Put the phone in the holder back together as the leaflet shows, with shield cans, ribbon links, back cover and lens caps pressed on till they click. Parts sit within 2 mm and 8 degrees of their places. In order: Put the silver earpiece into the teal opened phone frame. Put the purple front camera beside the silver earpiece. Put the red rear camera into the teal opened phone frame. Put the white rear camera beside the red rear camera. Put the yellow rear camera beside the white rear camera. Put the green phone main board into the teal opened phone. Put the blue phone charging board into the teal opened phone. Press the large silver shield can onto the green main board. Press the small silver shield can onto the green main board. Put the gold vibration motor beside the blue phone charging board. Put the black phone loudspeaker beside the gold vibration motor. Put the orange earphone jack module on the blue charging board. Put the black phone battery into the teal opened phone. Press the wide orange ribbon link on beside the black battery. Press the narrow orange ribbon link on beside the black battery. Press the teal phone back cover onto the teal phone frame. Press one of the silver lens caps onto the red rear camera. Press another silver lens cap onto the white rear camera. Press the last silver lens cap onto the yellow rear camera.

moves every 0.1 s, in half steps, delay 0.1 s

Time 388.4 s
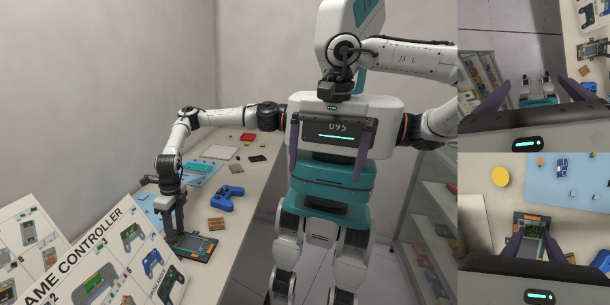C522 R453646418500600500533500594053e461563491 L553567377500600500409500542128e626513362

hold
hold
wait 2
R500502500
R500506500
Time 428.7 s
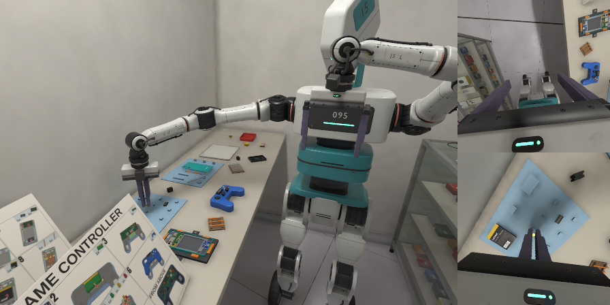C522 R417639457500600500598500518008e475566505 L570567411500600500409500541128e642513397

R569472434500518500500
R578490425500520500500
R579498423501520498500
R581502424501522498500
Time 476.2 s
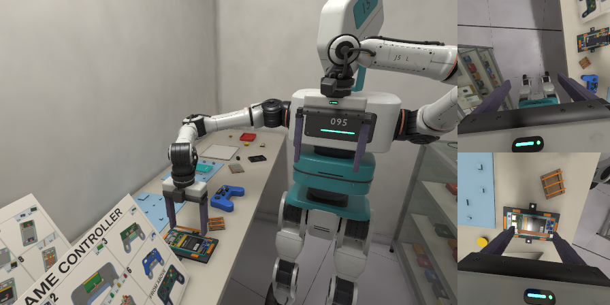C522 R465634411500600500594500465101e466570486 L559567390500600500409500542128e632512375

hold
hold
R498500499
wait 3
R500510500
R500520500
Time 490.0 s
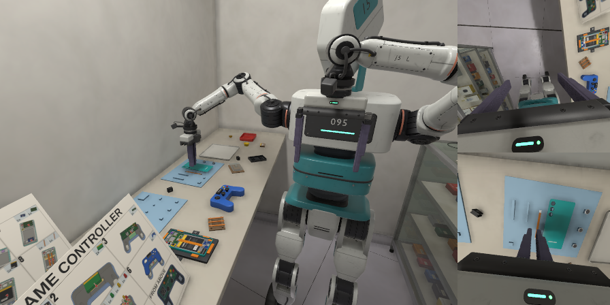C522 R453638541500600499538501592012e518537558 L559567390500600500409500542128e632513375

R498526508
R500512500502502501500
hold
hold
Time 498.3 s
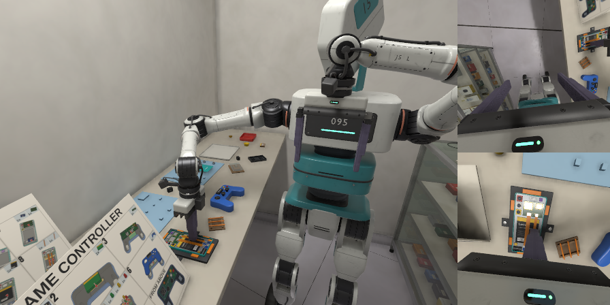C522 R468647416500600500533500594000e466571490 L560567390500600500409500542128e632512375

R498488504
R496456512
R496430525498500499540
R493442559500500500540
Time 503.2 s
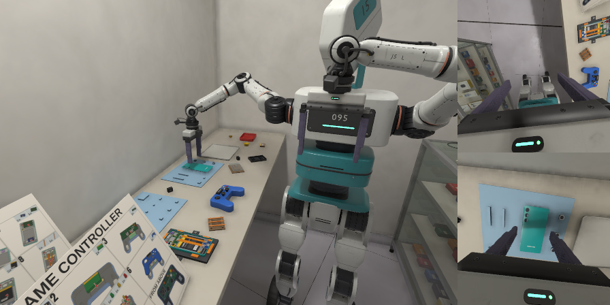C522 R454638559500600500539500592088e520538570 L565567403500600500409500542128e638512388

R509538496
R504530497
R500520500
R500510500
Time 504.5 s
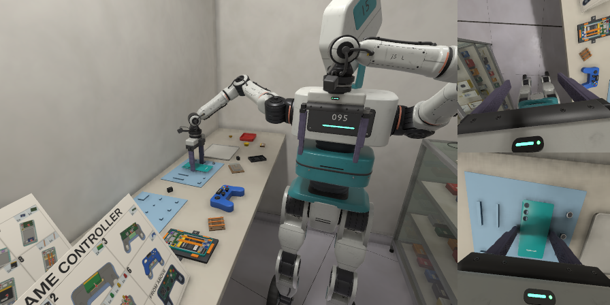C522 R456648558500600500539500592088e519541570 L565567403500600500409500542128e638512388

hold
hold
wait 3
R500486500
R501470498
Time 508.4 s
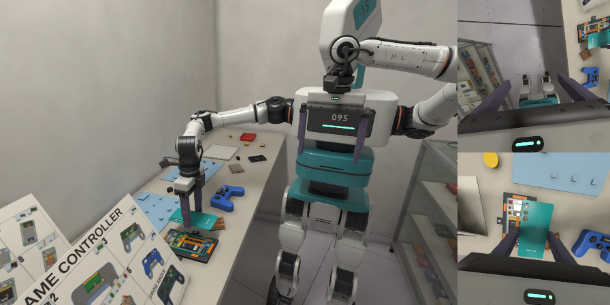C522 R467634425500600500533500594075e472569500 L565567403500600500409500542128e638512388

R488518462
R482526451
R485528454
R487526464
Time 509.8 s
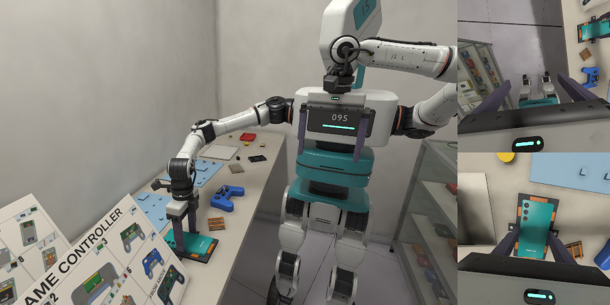C522 R463646412500600500533500595075e474576486 L565567403500600500409500542128e638512388

R500496500
R500490500
R500490500500500500460
R500494500500500500460
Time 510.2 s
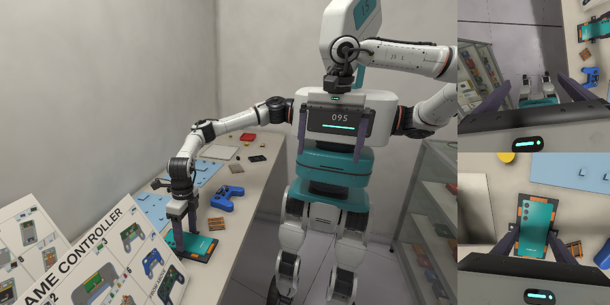C522 R463645412500600500533500595079e474575486 L565567403500600500409500542128e638512388

R500498500500500500460
hold
R500500500500500500461
hold
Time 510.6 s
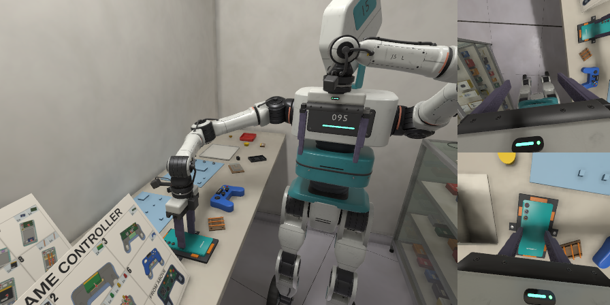C522 R463645412500600500533500595047e474575486 L565567403500600500409500542128e638512388

hold
hold
R500504500
R500510500
R502514501
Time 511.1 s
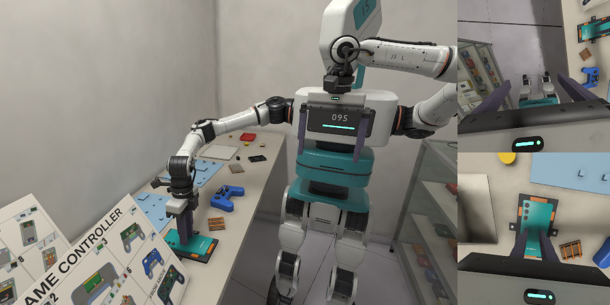C522 R463645412500600500533500595030e474575486 L565567403500600500409500542128e638512388

R500516500
R500520500
R500526500
R500528500
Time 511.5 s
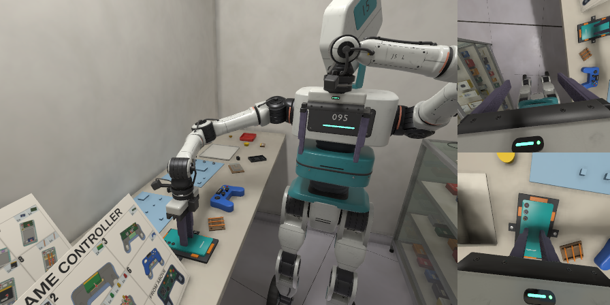C522 R463646412500600500533500594030e474576486 L566567403500600500409500542128e638512388

hold
hold
R499512502
R501494503
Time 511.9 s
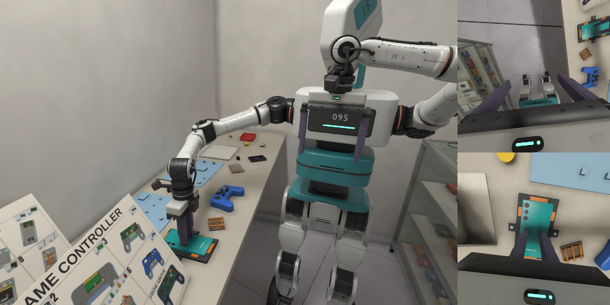C522 R463646412500600500533500594030e474576486 L566567403500600500409500542128e638512388

R499462511500504500500
R498432526498508499497
R496438561500516500500
R493466590500524500500
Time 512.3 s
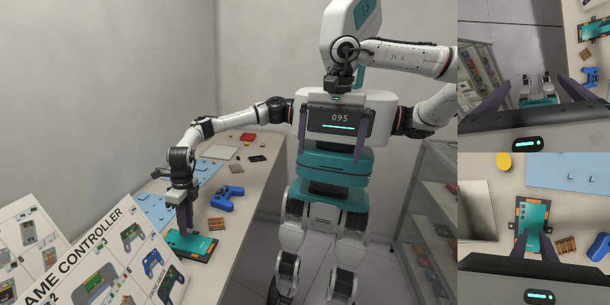C522 R463637417500600500537500593030e473573490 L565567403500600500409500542128e638513388

R490486605500530500500
R493496613501532498500
R495500614501530498500
R493500613501530498500
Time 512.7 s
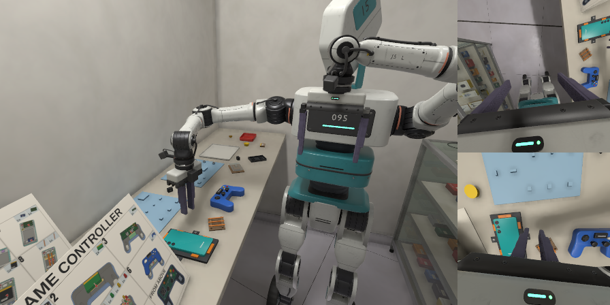C522 R461634441499600499557501582027e472566512 L565567403500600500409500542128e638513388

R491502612501530498500
R491502612501530498500
R493500613501532498500
R494500611501532498500e550444574
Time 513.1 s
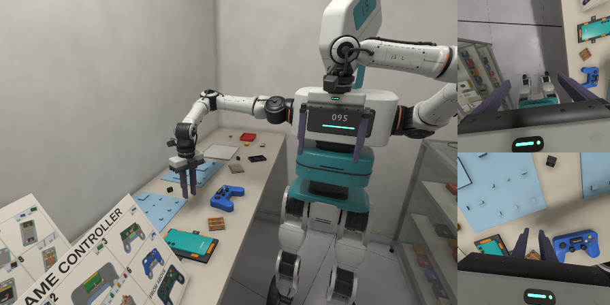C522 R459634466499600499575501566027e479553534 L565567403500600500409500542128e638513388

R492500610501530498500
R491500612501530498500
R492500614503530499500
R494500611502530501500
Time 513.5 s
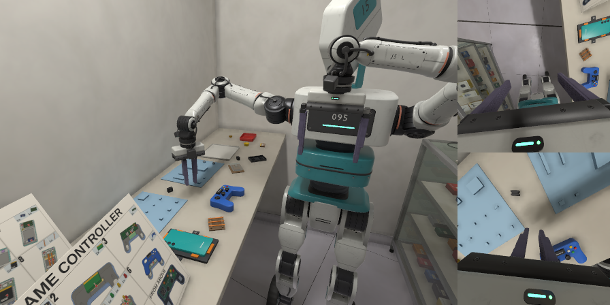C522 R457634491500600500589500546027e491540550 L565567403500600500409500542128e638512388

R492500610500530500500e559472543
R491500612500530500500e555482537
R491500612500532500500e552484530
R492500610501532498500e547486526
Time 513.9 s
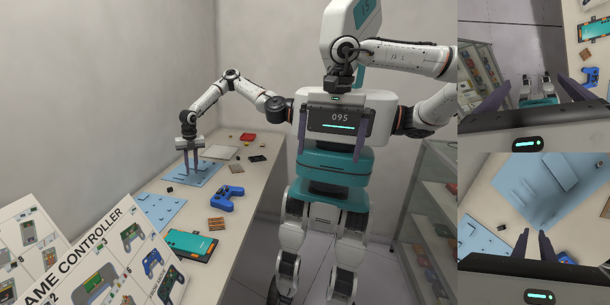C522 R455634516500600500597500524027e504533559 L565567403500600500409500542128e638512388

R491500612503530499500e542492523
R493500613502530501500
R493500613502530501500
R491500612500530500500
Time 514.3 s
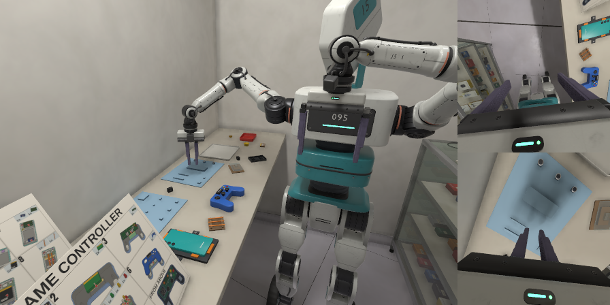C522 R453634541500600500600500500027e514531565 L565567403500600500409500542128e638512388

R492500610500530500500
R494500611503530499500e514518512
R492502610503530499500
R493506604502530501500
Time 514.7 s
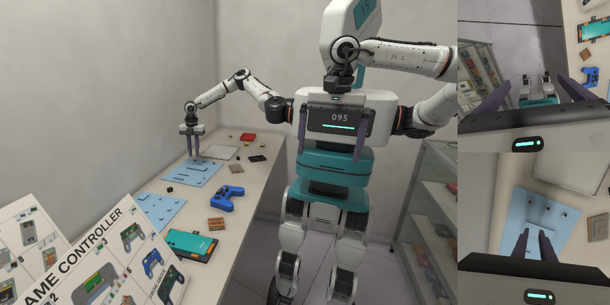C522 R452634566500600500597500477027e519534568 L565567403500600500409500542128e638512388

R495518582502524501500
R495528558502516501500
R495528531502508501500
R498524513
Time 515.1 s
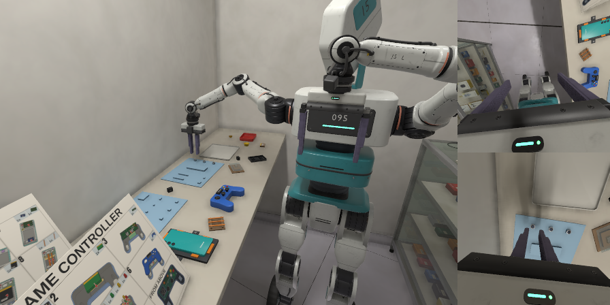C522 R450638582500600500592500461027e518540569 L565567403500600500409500542128e638513388

hold
hold
R498500499
hold
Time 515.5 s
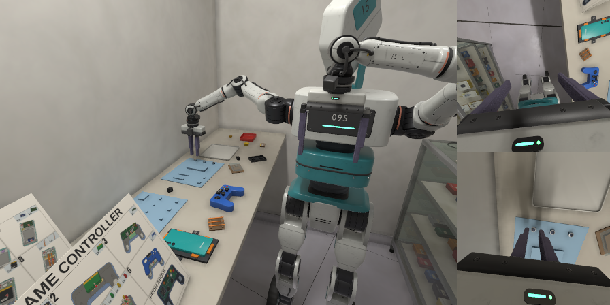C522 R450641583500600500592500461027e517541569 L565567403500600500409500542128e638513388

hold
R500500500
hold
R500508500
R500518500
R500526500
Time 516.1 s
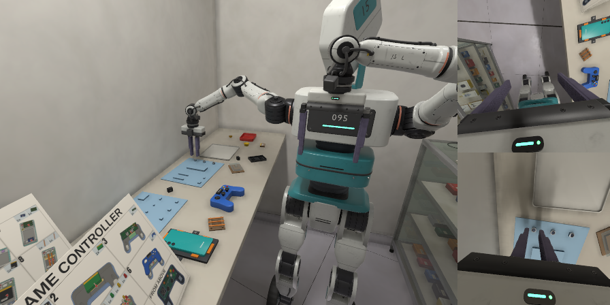C522 R450642583500600500592500461027e517542569 L565567403500600500409500542128e638513388

R500530500
R498524499
R500516500
R500508500
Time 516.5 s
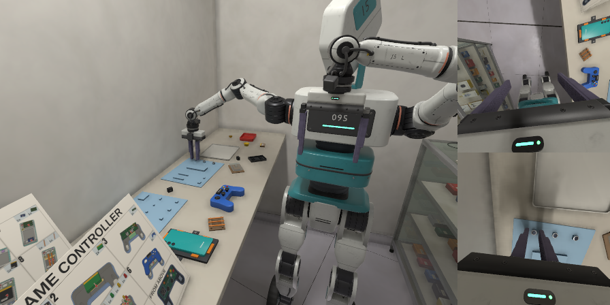C522 R450648583500600500592500461027e515545569 L565567403500600500409500542128e638513388

hold
hold
R500500500500500500485
hold
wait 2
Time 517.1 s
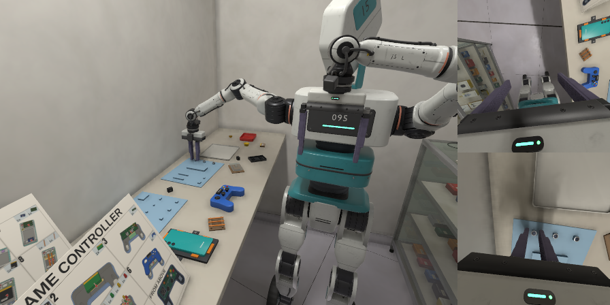C522 R450648583500600500592500461021e515545569 L565567403500600500409500542128e638513388

hold
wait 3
R500486500
R501470498
R501448485500498500500
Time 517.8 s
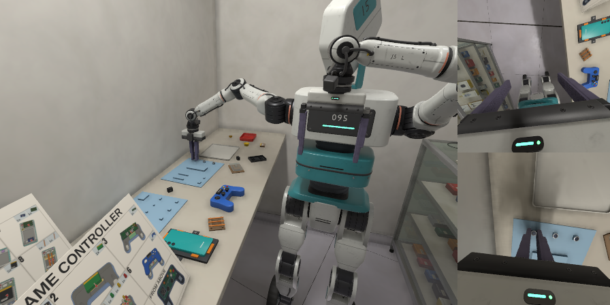C522 R450647583500600500592500461015e515545569 L565567403500600500409500542128e638513388

R499434466498492499500e519460498
R498448436498482499500e513466497
R497472407500474500500e499472493
R495490390500470500500e490478488
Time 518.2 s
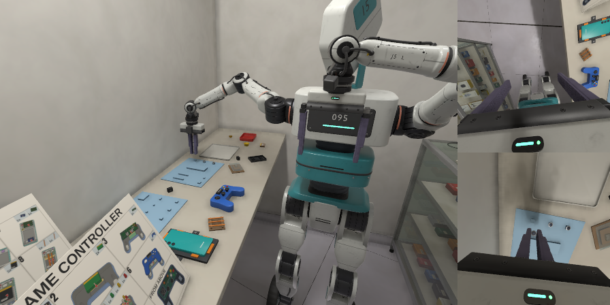C522 R450635575500600500595500468015e518537569 L565567403500600500409500542128e638512388

R496498388500470500500e480486486
R497500389498470499500e474492485
R496500388498470499500e469494482
R496500388498470499500e463498479
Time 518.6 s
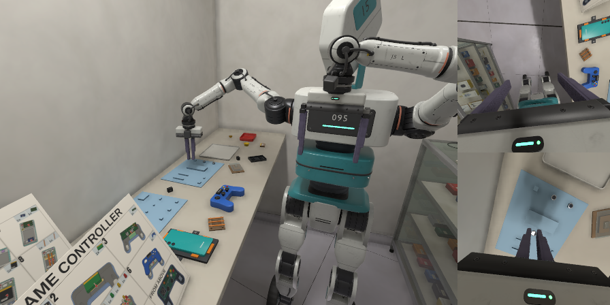C522 R449634550500600500600500491015e515533565 L565567403500600500409500542128e638512388

R496502388500468500500e460504478
R496500388500468500500e456510476
R496500388498470499500e454518475
R497500389498470499500
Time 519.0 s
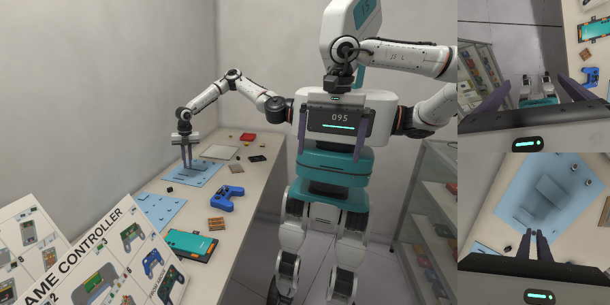C522 R448634525500600501599500515015e506533560 L565567403500600500409500542128e638512388

R497500389500470500500
R496500388500470500500
R496502388498470499500
R495500390497470501500
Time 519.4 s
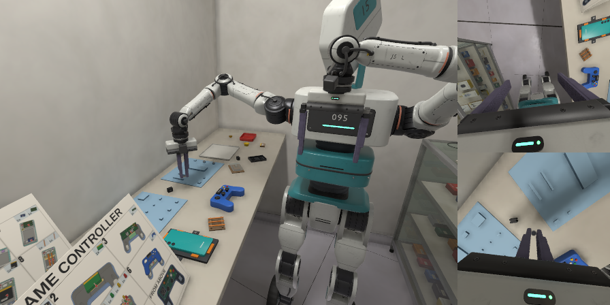C522 R448634500500600501593500538015e494538552 L565567403500600500409500542128e638512388

R495500390499470502500
R496500388500470500500
R496500388500470500500
R496500388499468502500
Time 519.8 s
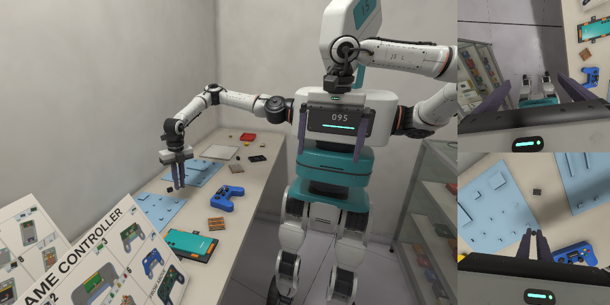C522 R447634475500600500581499558015e482549539 L565567403500600500409500542128e638512388

R497500389499468502500
R496500388500470500500
R496500388500470500500e478544402
R496500388499470502500
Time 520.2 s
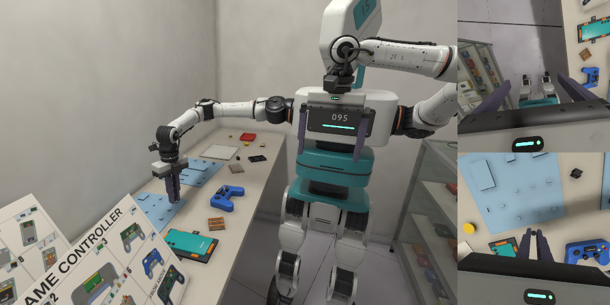C522 R446634450500600501565499576015e473563519 L565567403500600500409500542128e638512388

R496500388499470502500
R497504391499470502500
R496508397499472502500
R497522420499478502500
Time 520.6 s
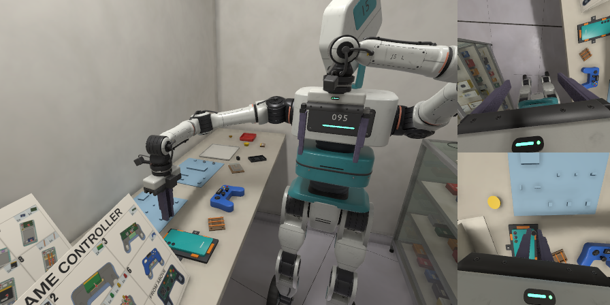C522 R445634425500600501545499589015e472569495 L565567403500600500409500542128e638512388

R498534445499484502500
R496534471
R498526490497498501500
R498514499
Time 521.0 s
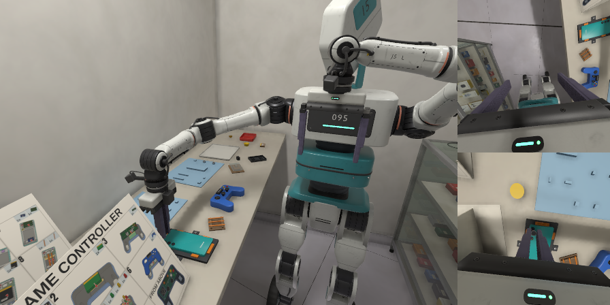C522 R445640412500600501534499594015e475572480 L565567403500600500409500542128e638512388

hold
hold
hold
R500508500
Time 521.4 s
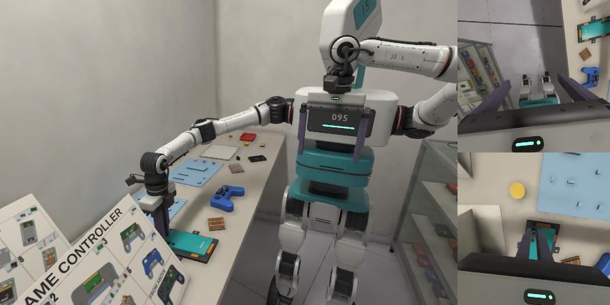C522 R445641411500600500533500594015e475573480 L565567403500600500409500542128e638512388

R500516500500498500500
R501520498
R500516500
R500508500
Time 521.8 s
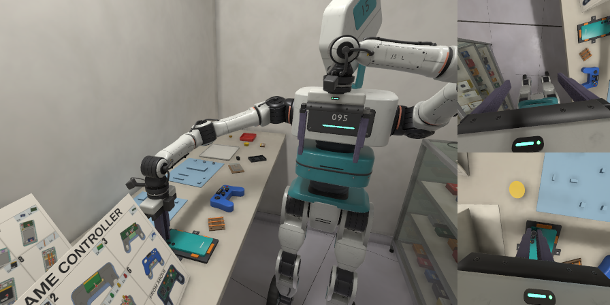C522 R445645411500600500532500595015e475574480 L565567403500600500409500542128e638512388

hold
R500500500
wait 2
R500500500500500500503
hold
R500496500
R500492500
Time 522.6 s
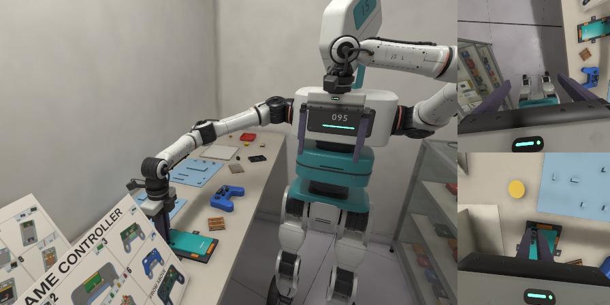C522 R445645411500600500533500595015e475574480 L565567403500600500409500542128e638512388

R500492500500500500482
hold
R500498500
hold
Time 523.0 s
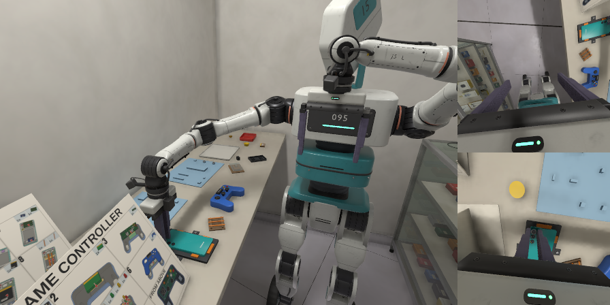C522 R445644411500600500533500595018e475574480 L565567403500600500409500542128e638512388

hold
hold
hold
hold
R500504500
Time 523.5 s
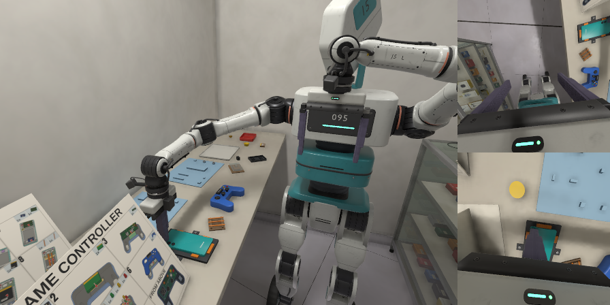C522 R445644411500600500533500595000e475574480 L565567403500600500409500542128e638512388

R500512500
R500518500
R500518500
R500520500
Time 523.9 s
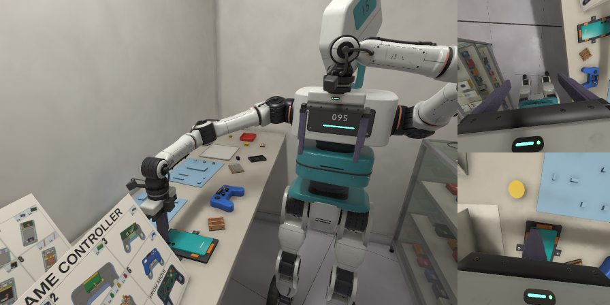C522 R445645411500600500533500595000e475574480 L565567403500600500409500542128e638512388

hold
hold
R500504500
R501488503
R502458514
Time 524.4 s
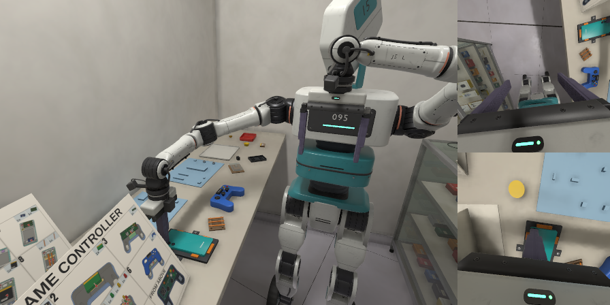C522 R445645411500600500533500595000e475574480 L565567403500600500409500542128e638512388

R504434533500500500527
R508446564500502500500
R510472592
R512492606
